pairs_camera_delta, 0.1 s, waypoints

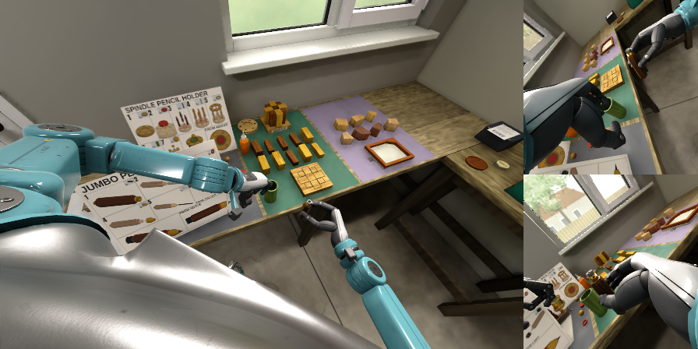R 144 112 601, -85 -30 44, 51 -69 52, 17, tips 16 29 124, 23 61 125, 6 62 126. L -18 75 587, 0 60 80, -77 51 -38, 20, tips 17 -22 107, 17 -71 108, 6 -43 74. Base. Head 25 53. Camera 668, 0 -60 -80

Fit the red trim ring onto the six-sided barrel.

R: position x=+1 y=+0 z=+0 rotation rx=+0.0 ry=+0.0 rz=-0.1 grip=-14 thumb thumb_x=+2 thumb_y=+22 thumb_z=-8 index index_x=-1 index_y=-12 index_z=-4 middle middle_x=+0 middle_y=-9 middle_z=-4 | L: position x=+1 y=+0 z=+0 rotation rx=+0.0 ry=+0.0 rz=+0.3 thumb thumb_x=+0 thumb_y=+1 thumb_z=+0 index index_x=+1 index_y=+1 index_z=+0 middle middle_x=+0 middle_y=+0 middle_z=+0 | base forward=+92 left=-18 turn_left=+11.8 | head pan=-0.1 tilt=+0.0
